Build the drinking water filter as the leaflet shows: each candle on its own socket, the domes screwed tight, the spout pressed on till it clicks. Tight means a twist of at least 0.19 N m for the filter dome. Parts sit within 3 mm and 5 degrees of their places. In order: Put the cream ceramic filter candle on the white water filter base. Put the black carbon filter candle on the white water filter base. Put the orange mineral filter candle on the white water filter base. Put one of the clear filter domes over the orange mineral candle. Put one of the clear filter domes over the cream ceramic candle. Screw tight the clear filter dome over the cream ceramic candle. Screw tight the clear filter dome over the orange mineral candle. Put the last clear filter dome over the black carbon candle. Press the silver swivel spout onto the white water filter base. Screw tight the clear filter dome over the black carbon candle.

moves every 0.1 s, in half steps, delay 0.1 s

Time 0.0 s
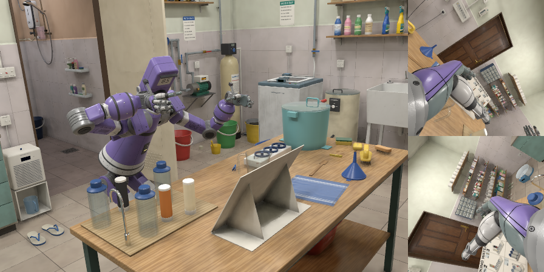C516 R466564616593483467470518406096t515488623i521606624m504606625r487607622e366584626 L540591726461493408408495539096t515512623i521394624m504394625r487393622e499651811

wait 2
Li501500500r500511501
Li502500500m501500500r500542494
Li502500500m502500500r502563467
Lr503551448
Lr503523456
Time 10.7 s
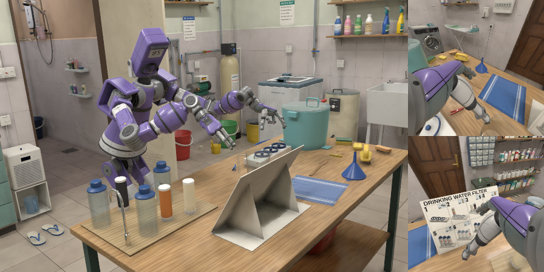C516 R518611614556582511518500402096t515488623i523606624m506606625r490540566e419606627 L579620694513582444403500477096t515512623i523394624m506394625r490460567e505611771

B493503462
B491504452
B489505442
B487505434
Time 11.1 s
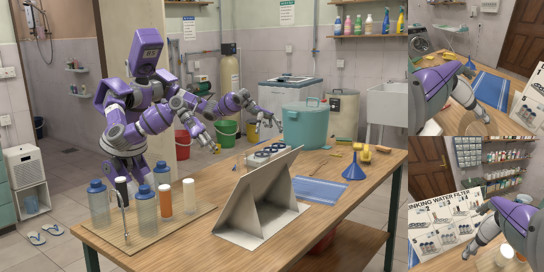C516 R499611603557582504506500400096t515488623i523606624m506606625r490540566e405606629 L569620676506582443401500489096t515512623i523394624m506394625r490460567e505611762

B486505428
B486506423
B485507421
B485507421
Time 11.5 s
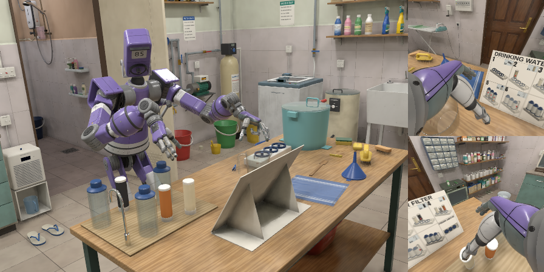C516 R462611590557582491485500401096t515488623i523606624m506606625r490540566e376606635 L546620646493582443401500511096t515512623i523394624m506394625r490460567e502610745

B486506422
B486506424
B487505428
B488505434
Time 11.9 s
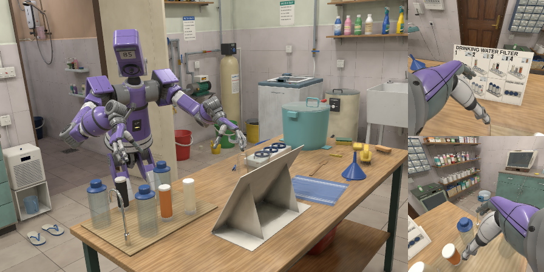C516 R420611586553582478462500407096t515488623i523606624m506606625r490540566e347606649 L515620620480582446406500534096t515512623i523394624m506394625r490460567e495610727

B489505443
B490504451
B493503461
B495502471
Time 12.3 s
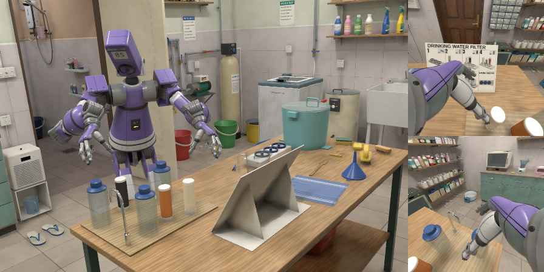C516 R391611589549582470448500415096t515488623i523606624m506606625r490540566e328606664 L490620607472582450413500549096t515512623i523394624m506394625r490460567e487610714

B497501483
hold
hold
hold
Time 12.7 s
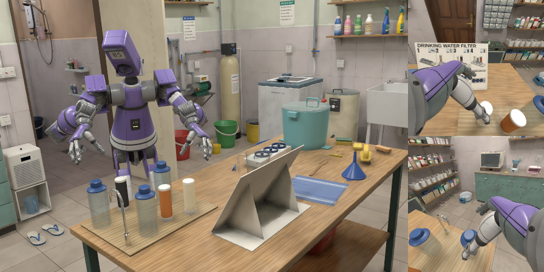C516 R383611590548582468444500417096t515488623i523606624m506606625r490540566e322606670 L483620604470582451415500552096t515512623i523394624m506394625r490460567e484611710

hold
hold
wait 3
L498508499t500496501i500504501m500505500
L497518501t500493502i500507502m500504501r500499499
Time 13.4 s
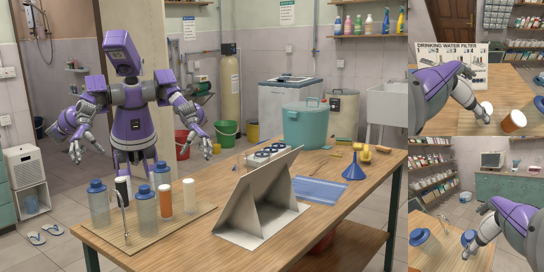C516 R383611590548582468444500417096t515488623i523606624m506606625r490540566e322606670 L484620604470582451415500552096t515512623i523395624m506394625r490460567e484611710

L493532503t500499500i500504501m500502500
L493542503t500496500i500507500m500505500
L492550502t500492500i500511499m500510499
L492548502t500487501i501510500m500511500
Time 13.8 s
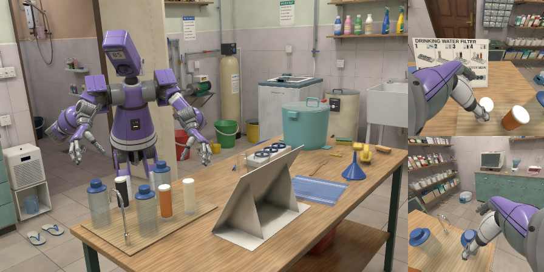C516 R383611590548582468444500417096t515488623i523606624m506606625r490540566e322606670 L482627604470582451415500552089t515506624i523404626m506400625r490459566e483614712

L493538503500502500500t500489500i501504500m500510500
L496522502t500495500i500503500m500505500
L499510502t500499500i499500500m501500500
Lt500493500i500505500m500504500r500500499
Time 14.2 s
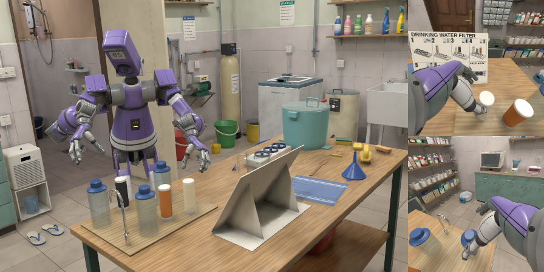C516 R383611590548582468444500417096t515488623i523606624m506606625r490540566e322606670 L481634605469582452415500553068t515495625i524412625m506411625r490459566e482618714

Lt500499500i500501500m500502500r500501500
Lt500495500i500503500m500504500
Lt500503500i500499500m500499500r500500501
Lt500502500m500499500
L498502499
L498508496
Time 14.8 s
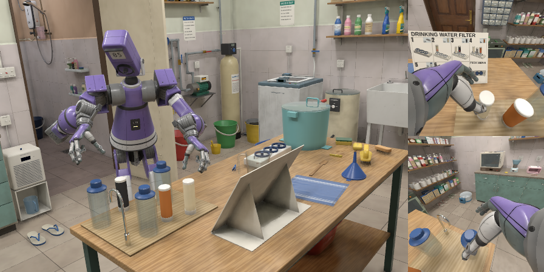C516 R383611590548582468444500417096t515488623i523606624m506606625r490540566e322606670 L481634605469582452415500553064t515493625i524414626m506413625r490460566e482618714

L496518492497500501500
L494530488496500502500
L491538484495500504500t500499500i500501500m500502500
L490542483t500496500i500502500r500500499
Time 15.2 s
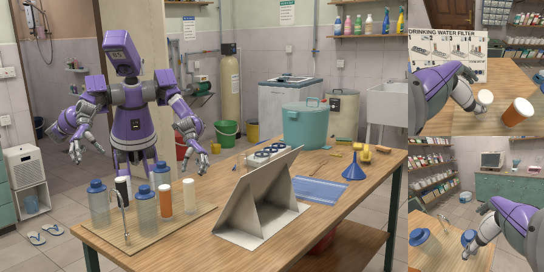C516 R383611590548582468444500417096t515488623i523606624m506606625r490540566e322606670 L480638603469581450415500553065t515493625i524413626m506413625r490460566e481619714

L490540483496500502500t500499500r500501500
L490536483t500498500m500501500r500500499
L490530486t500493500i500504500m500504500r500500498
L492520490t500499500i500501500m500501500r500499500
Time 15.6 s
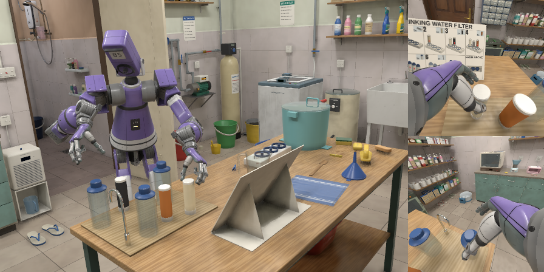C516 R383611590548582468444500417096t515488623i523606624m506606625r490540566e322606670 L478646600467579449415500553061t515491625i524415626m506415625r490460566e477621713

L496512495t500494500i500503500m500504500r500500499
Lt500498500i500504500m500504500r500500502
L500502500t500497500i500505500m500505500r500500501
L500502500t500497500i500505500m500505500r500500501
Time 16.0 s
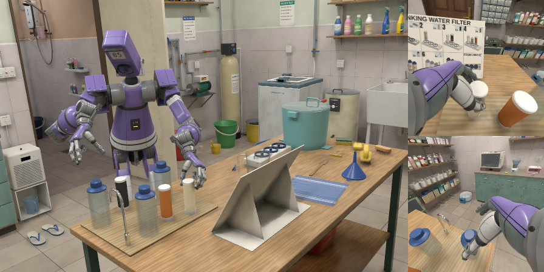C516 R383611590548582468444500417096t515488623i523606624m506606625r490540566e322606670 L477649598467579448415500553052t515486625i523419626m506419625r490460565e475621712

Lt500496500i500505500m500505500
Lt500501500i500505500m500505500
Li500506500m500505500
Li500506500m500505500
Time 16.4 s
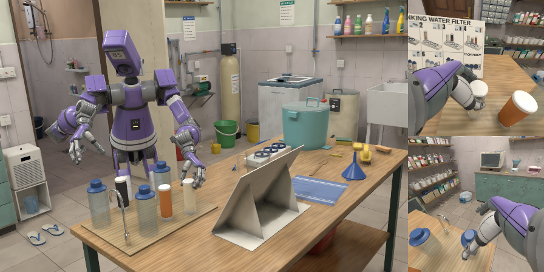C516 R383611590548582468444500417096t515488623i523606624m506606625r490540566e322606670 L477650598467579448415500553044t515484625i523425626m506425625r490460566e475621712

Lt500497499i500501499m500501499
Lt500489499i500502499m500502499r500500498
Lt501484498i499504499m500504499r500500497
Lt501485498i499507499m500506498r500500497
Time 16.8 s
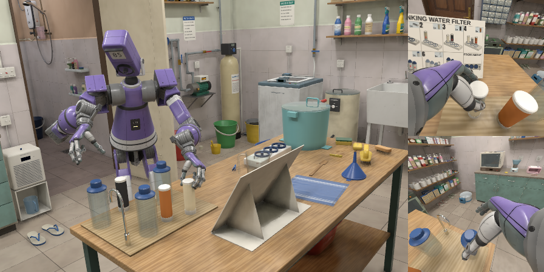C516 R383611590548582468444500417096t515488623i523606624m506606625r490540566e322606670 L477650598467579448415500553043t515485624i524427625m506427625r490460566e475621712

L500494500t501485498i499509499m500508498r500500497
L503488502500498500500m500509498r500500497
L510470510r500500497e518494505
R501502503500498500500t500503501i500496501m500497500 L518452522500496500500m500508498r500500497e530494513
